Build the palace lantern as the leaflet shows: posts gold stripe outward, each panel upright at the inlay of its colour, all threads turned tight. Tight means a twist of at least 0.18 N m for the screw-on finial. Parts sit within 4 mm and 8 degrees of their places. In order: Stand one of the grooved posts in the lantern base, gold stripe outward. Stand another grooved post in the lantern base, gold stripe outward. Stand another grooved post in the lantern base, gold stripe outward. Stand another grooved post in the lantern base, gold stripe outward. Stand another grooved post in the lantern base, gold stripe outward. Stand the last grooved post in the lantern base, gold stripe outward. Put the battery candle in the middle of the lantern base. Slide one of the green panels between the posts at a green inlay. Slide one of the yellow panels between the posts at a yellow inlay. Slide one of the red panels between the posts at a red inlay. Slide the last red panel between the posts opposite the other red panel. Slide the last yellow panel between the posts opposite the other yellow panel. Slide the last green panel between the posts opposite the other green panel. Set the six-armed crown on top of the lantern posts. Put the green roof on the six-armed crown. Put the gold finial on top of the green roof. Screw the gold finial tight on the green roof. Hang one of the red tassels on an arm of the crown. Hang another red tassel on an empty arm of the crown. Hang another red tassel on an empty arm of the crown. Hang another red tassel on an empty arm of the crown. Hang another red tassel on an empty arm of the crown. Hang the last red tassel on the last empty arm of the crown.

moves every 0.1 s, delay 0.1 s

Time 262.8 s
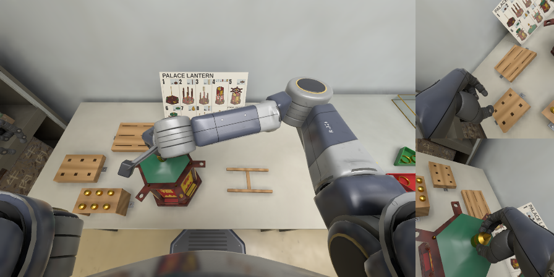C557 R462613309499600500442500582020t514529624i523564625m506564625r490542556l478541551e550566317 L359602312500600500473500404011t515472625i515434626m506457574r490460566l479461560e382591232 E500557

hold
hold
hold
R501498500500499500500t503513497i499494499m500495499r500501500
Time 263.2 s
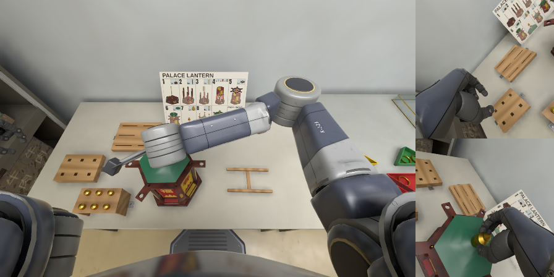C557 R462613309500600500451500587020t514529624i523564625m506564625r490542556l478541551e548566317 L360601312500600500473500404011t515472625i515434626m506457574r490460566l479461560e382591232 E500557

R501498500500496500500t501505499i500498499m500498499
R501498499500490499500t500499500i500501500m500501500r500499500
R501499499500483499500t500498500i500502500m500502500r500499500
R501499499500474500500t500498500i500503500m500503500
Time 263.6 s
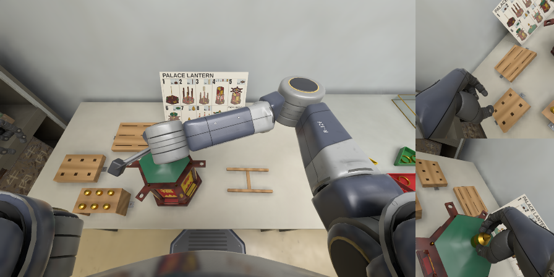C557 R462612309500600500438500579024t514526624i524565625m506566625r490542556l478541551e553566317 L360601312500600500473500404011t515472625i515434626m506457574r490460566l479461560e382591232 E500557

R502500499500467500500i500502500e529497499
R502500500500463500500e527489499
R502500500500460500500
R501500500500460500500
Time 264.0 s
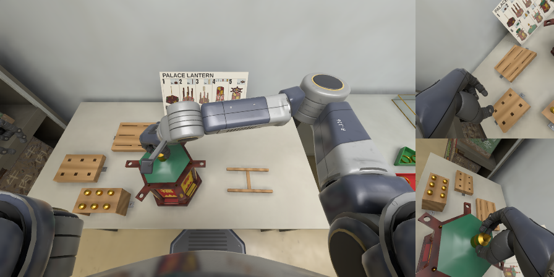C557 R462612309501600501406500534027t514526624i524567625m506568625r490542556l478541551e564563316 L360601312500600500473500404011t515472625i515434626m506457574r490460566l479461560e382591232 E500557

R501500499499461500500t500499500i500501500r500500502l500499501
R501499499499461501500
R501499499500459501500l500500501
R501500499500456500500m500501500r500499502l501499502e478510501
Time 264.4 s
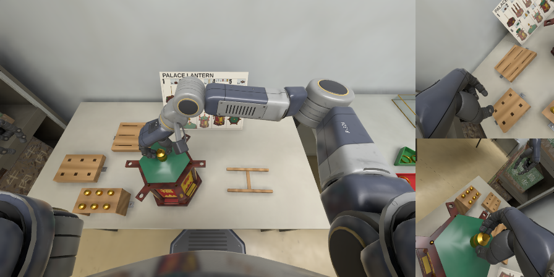C557 R462612310500600500403500475028t514525624i524568625m506568625r490542558l478541552e564568315 L359601312500600500473500404011t515472625i515434626m506457574r490460566l479461560e382591232 E500557

R501500499500452500500i500501500r500499505l501499505
R501500499500449500500t501500500
R501500498500448500500r500500504e452495500
R502500498500447500500l500500502e448484498
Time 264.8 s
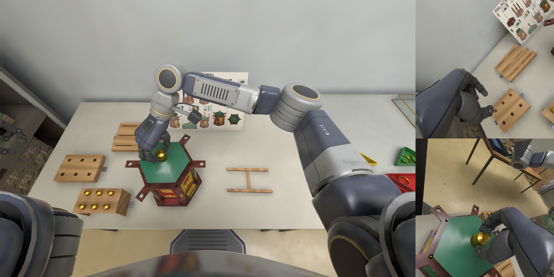C557 R462612309500600500447500415029t515525624i524569625m506569625r490541563l479539557e547569316 L360601312500600500473500404011t515472625i515434626m506457574r490460566l479461560e382591232 E500557

R502499499501452500500r500500502l500500502
R501499499501463500500r500500502e459487493
R502500499501476499500l500500502
R502499499501489499500
